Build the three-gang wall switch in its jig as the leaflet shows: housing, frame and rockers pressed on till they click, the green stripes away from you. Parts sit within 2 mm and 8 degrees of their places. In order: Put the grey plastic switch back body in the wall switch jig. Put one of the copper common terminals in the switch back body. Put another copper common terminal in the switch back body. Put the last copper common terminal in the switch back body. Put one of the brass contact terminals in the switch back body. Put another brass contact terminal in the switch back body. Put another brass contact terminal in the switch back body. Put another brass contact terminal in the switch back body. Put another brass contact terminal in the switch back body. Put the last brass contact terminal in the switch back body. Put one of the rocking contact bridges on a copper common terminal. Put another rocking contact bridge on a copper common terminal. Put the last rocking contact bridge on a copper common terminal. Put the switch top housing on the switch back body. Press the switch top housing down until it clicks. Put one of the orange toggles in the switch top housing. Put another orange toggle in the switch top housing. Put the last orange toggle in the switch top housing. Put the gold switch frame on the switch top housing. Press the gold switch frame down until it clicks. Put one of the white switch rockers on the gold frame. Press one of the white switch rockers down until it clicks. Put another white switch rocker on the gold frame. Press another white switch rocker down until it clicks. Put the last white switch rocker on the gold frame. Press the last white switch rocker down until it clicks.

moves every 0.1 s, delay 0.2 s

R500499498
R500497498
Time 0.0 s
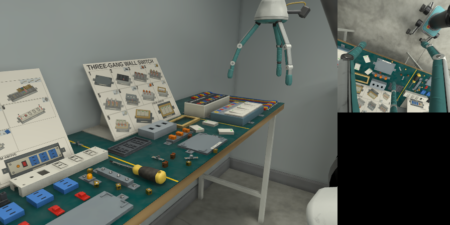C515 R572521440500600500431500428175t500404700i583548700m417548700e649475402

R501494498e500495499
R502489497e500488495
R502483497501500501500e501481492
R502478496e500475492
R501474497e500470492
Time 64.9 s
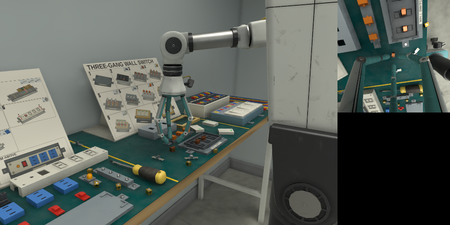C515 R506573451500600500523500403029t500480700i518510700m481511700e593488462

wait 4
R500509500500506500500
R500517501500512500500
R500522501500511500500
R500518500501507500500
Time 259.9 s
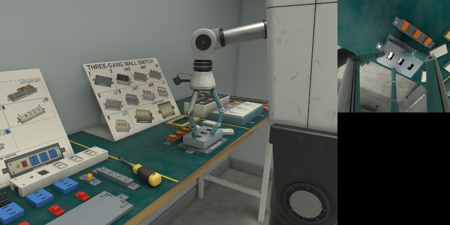C515 R531570463500600501559499581062t500463700i532519700m467518700e617477456

R501499500
hold
R501499500
hold
R501498500
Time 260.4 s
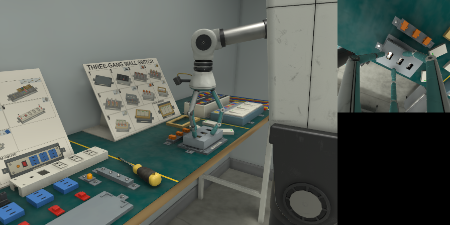C515 R531571463500600501559499581062t500463700i532519700m467518700e617477456

hold
hold
R500500499
R500501499
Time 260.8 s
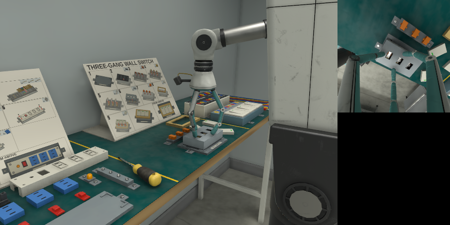C515 R531570464500600501559499581062t500463700i532519700m467518700e617477456

R500502499
R500502499
R500503498
R500504498
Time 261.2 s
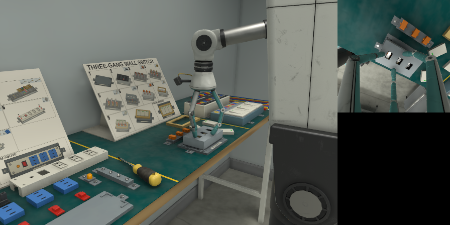C515 R531571464500600501559499581062t500463700i532519700m467518700e617477456

R500506498
R500507498m501500500
R501509499t500499500
R501511499
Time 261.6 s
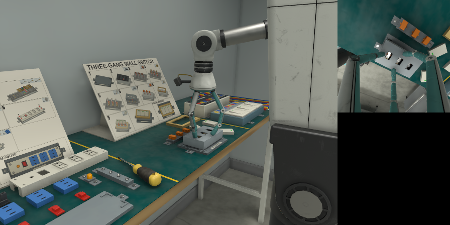C515 R531571464500600501559499581062t500463699i532519699m467519699e617477456

R501513499
R501514499
R501516499
R501517499t500498501i501499501
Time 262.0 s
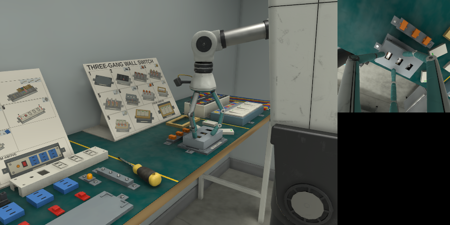C515 R531572464500600501559499581062t500463699i532519699m467519699e617477456

R499500501500500500500m500500501
R500500500t500503500i495496500m505497500
Rt500508499i489493498m511494499
R500501498500500500500t500511498i487492497m514493498
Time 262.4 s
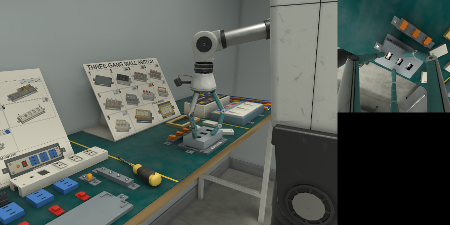C515 R531572464500600501559500581062t500463699i532519699m467519699e617477456

Ri490494498m511494498
hold
R501499498t500508499i493496499m507496499
R501493499500498500500t500514498i488493497m512493497
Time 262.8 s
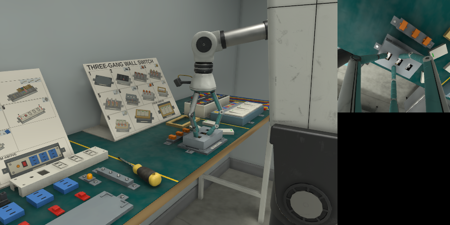C515 R531572464500600500559500581035t500473697i519511696m480511697e617477456

R499485501500496500500t500515498i486492497m514492497
R497484502500495500500t500494503i509505504m491505504
R497489501m486508505
hold
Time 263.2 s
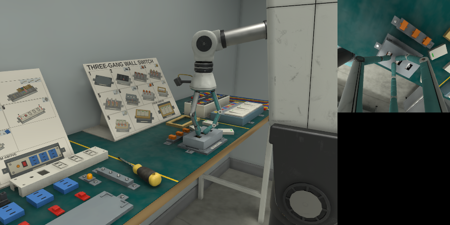C515 R531570464500600500556500583006t500487695i507504694m493504694e617476456

Ri505503501
hold
R499497500500498500500
R496493504500494500500
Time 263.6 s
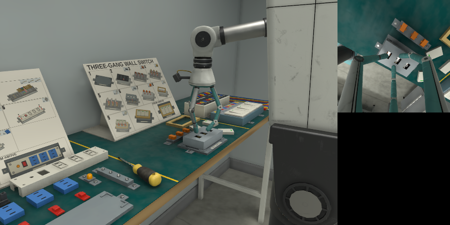C515 R530568465500600500555500584038t500475699i522513699m478513699e617476456

R489491512500490500500
R479492521500485500500
R472496530500481500500
R468499534500478500500
